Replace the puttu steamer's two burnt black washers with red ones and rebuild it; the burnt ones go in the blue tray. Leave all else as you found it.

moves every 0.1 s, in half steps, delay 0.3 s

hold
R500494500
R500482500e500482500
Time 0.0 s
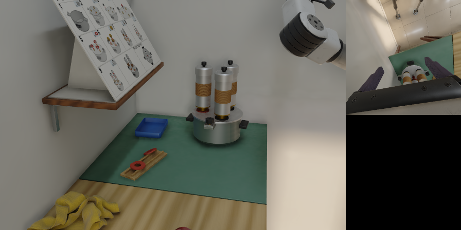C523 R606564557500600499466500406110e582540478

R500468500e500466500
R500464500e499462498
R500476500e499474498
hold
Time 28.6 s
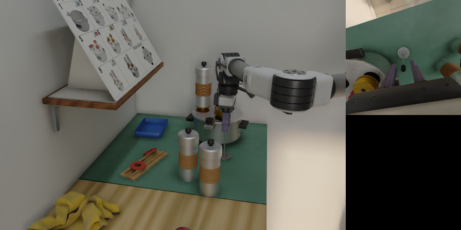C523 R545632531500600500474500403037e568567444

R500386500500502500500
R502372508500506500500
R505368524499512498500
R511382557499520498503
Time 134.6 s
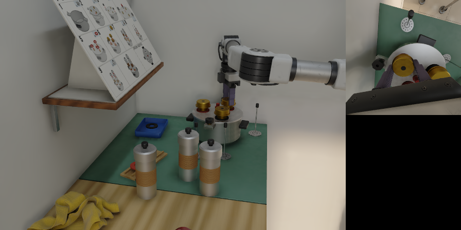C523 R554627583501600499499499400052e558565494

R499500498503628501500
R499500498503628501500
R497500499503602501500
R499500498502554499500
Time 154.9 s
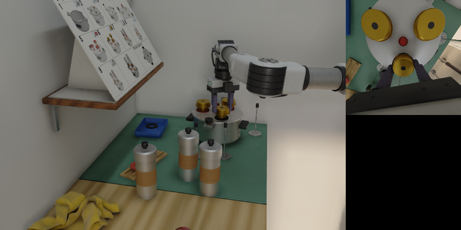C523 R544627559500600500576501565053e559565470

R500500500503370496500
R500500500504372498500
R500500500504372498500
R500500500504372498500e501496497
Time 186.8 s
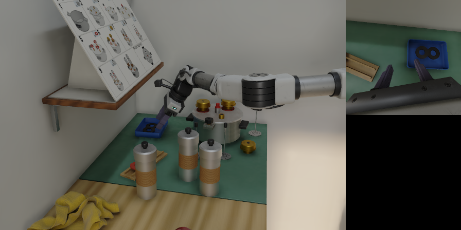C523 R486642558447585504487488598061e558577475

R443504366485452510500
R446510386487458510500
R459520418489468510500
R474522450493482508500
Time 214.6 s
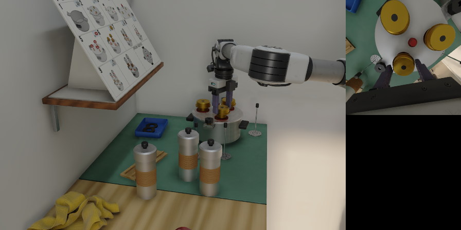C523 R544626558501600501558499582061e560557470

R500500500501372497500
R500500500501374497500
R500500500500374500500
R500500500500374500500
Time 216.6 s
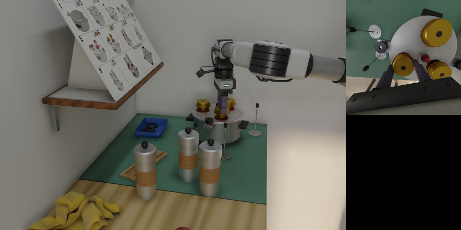C523 R544626559501600500514500599052e560556471

R501500497500628500500
R501500497500628500500
R501500497501628502500
R501500497501626502500
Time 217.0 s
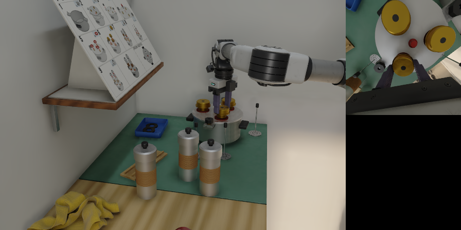C523 R544626559500600500591500542052e560559470

R499500498499626503500
R499500498499628503500
R499500498499628503500
R499500498500628504500
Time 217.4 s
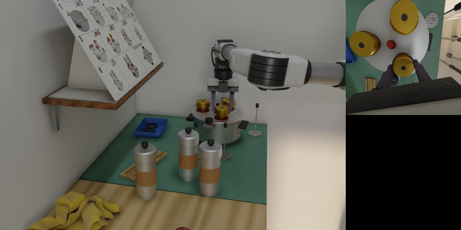C523 R544626559501600500594499466052e559562470

R499500498502628504500
R499500498502628504500
R499500498501626502500
R499500498501626502500
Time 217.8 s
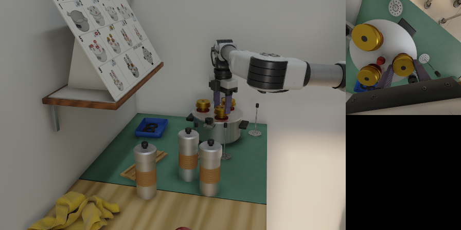C523 R544626559501600499532499405052e559563471

R499500498501628502500
R499500498501628502500
R499500498501620502500
R499500498501578502500
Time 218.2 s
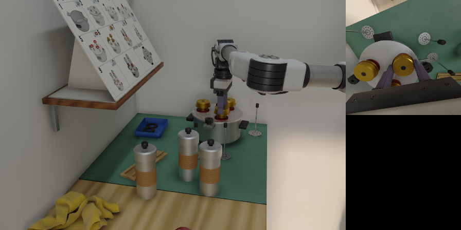C523 R544626559500600499447499415052e559565471

hold
hold
R499500498500500500500
hold
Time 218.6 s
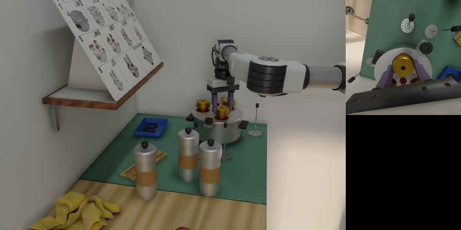C523 R544626559500600499405500468052e559565470

hold
R499500498500500500510
R499500498500500500509
hold
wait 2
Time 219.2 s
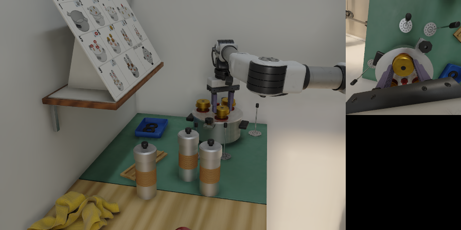C523 R544626559500600499405500469052e559565470

hold
R500500500500472500500e500506496
R500500500502424499500
R500500500502388499500
R500500500500374500500
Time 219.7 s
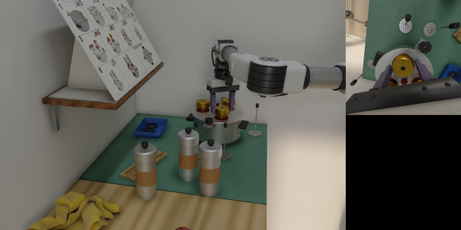C523 R544626558500600499405500467061e559566470

R500500500499372498500
R501500502499372498500
R500500500502372499500
R500498500502370499500
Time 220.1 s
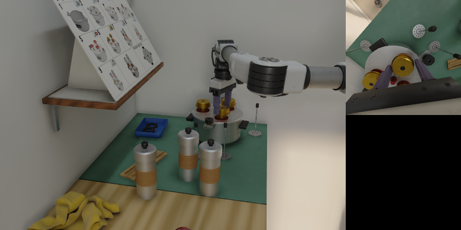C523 R544626558500600500454499411061e559565470

R500500500501370497500e501498497
R501500502499372498500
R500500500499372498500
R500498500500372500500
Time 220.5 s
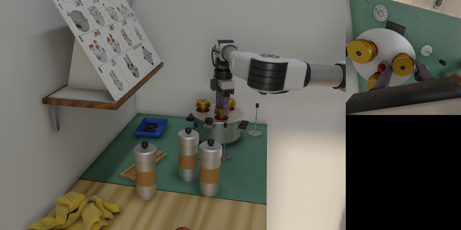C523 R544626558500600500542500409061e559563470

R499500498502372499500
R502500499502372499500
R500500500501372497500e501496497
R501500502499372498500
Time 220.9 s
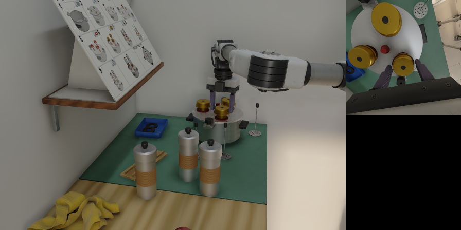C523 R544626558500600500597500476061e559561470

R500500500499372498500
R500500500500372500500
R500500500500370500500
R500500500500370500500
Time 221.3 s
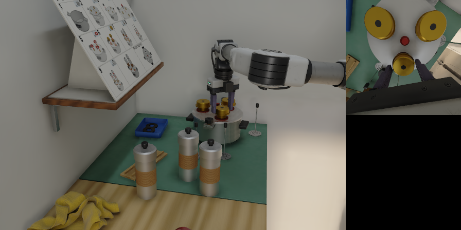C523 R544626559501600500580499561061e560559470

R500500500502372499500
R500500500502372499500
R500500500501372497500e502488504
R500500500499372498500
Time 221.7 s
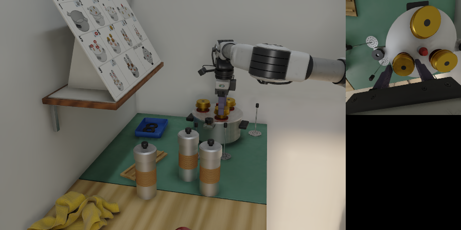C523 R544626558500600500501500600061e560555471

R500500500499398498460
R500500500500446500460
R500500500500484500460
hold
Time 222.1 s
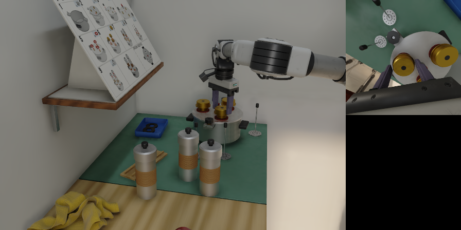C523 R544626558500600500424500564061e561552471

R500500500500500500490
R500500500500500500490
R500500500500528500490
R500500500500576500500
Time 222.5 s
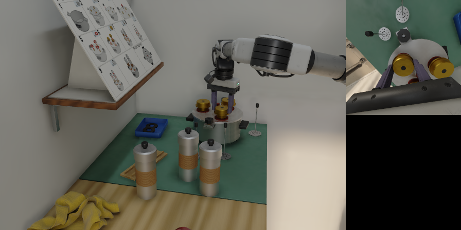C523 R544626559499600500415499553052e561551471

R500500500500612500500
R500500500498626501500
R500500500499628503500
R502500499501628502500
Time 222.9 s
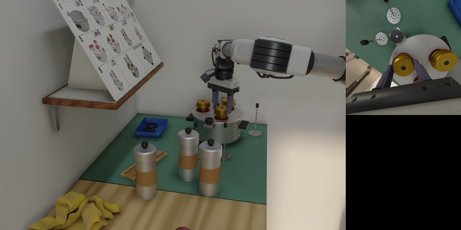C523 R544626559500600500446500584052e561553471

R501500497501628502500
R501500497501630502500
R501500497501630502500
R501500497498628501500
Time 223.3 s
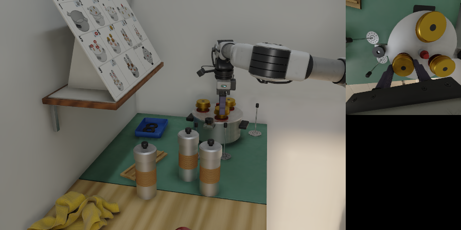C523 R544626559500600500532500595052e560557470

R501500497498628501500
R501500497499628503500
R501500497499628503500
R501500497499628503500
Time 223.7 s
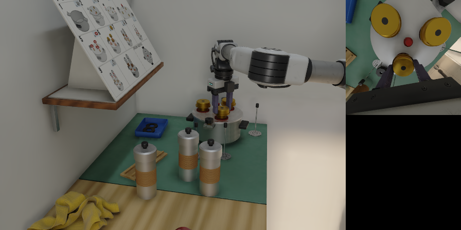C523 R544626559501600501597499523052e560560470

R499500498499630503500
R498500496500630504500
R498500496500628504500e499512498
R498500496500628504500
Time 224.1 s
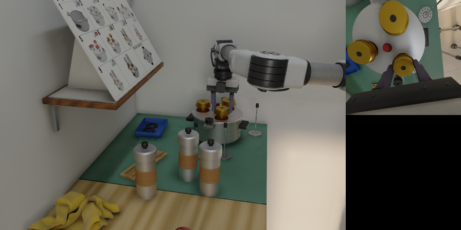C523 R544627559502600500585498447052e559562470

R499500498502628504500
R499500498502628504500
R499500498504628503500
R499500498503628501500
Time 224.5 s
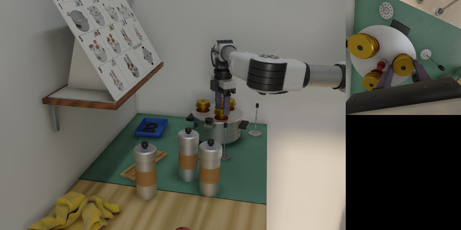C523 R544627559501600499512499401052e559564471

R499500498503628501500
R499500498501628502500
R499500498500602500500
R499500498500554500500
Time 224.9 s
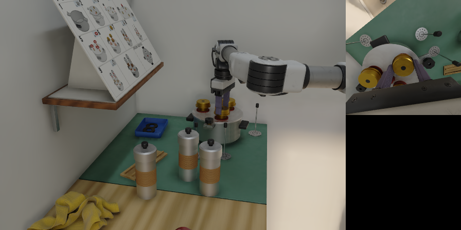C523 R544627559500600499430499429052e559565470

R499500498500516500500
hold
hold
R499500498500500500510
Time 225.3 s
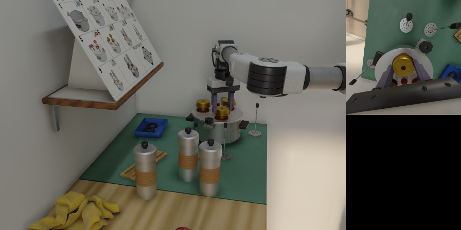C523 R544627559500600500405500468052e559566470

R499500498500500500509
hold
hold
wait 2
R501500502500472500500
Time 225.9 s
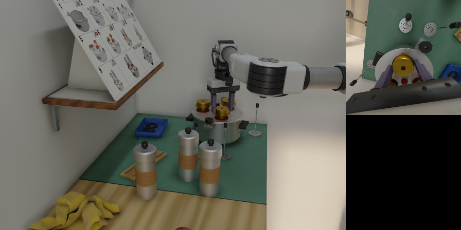C523 R544627558500600500405500468062e559566470

R500500500500426500500
R500500500502388499500e500502500
R500500500502374499500
R500500500501372497500
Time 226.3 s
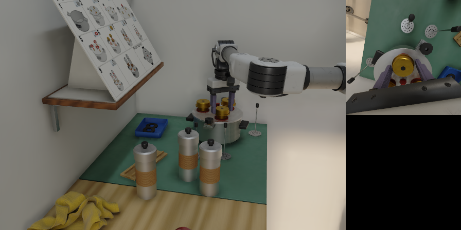C523 R544627558500600499414499448061e559565470

R500500500499372498500
R500500500499372498500
R500500500500372500500
R500500500502372499500
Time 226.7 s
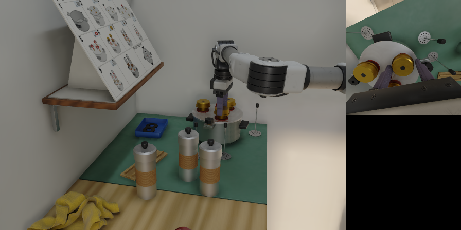C523 R544627558500600500486500401061e559565470

R500500500502372499500
R500500500501372497500e500498500
R500500500499372498500
R500500500499372498500
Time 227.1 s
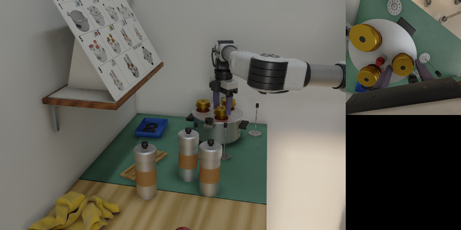C523 R544627558500600500569500427061e559563470

R500500500500372500500
R500500500502370499500
R500500500502370499500
R500500500502372499500e502490499
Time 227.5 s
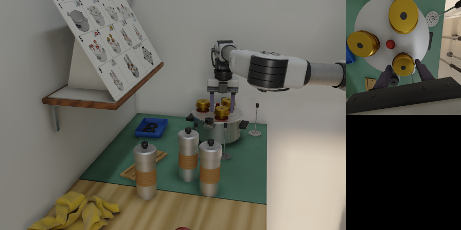C523 R544627558500600500600500508061e559561470

R500500500500372500500
R500500500499372498500
R501500502499372498500
R501500502502400499460
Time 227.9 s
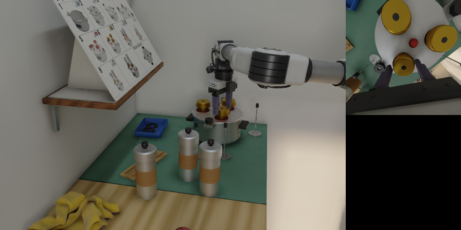C523 R544627558500600501555500583061e560559470

R500500500500446500460
R499500498500484500460
hold
R500500500500500500460
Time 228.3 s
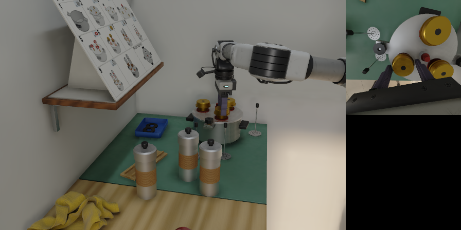C523 R544627558500600501491499600061e560556470

R500500500500500500490
R500500500500500500490
R500500500500500500490
hold
hold
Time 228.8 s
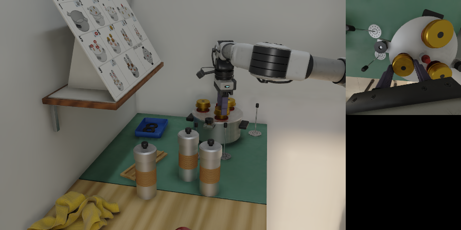C523 R544627559500600500490500599053e560556471

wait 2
R499500498500538500500e498512496
R499500498500576500500
R501500497500596500500
R502500499498596501500
R501500497499596503500
R501500497499598503500
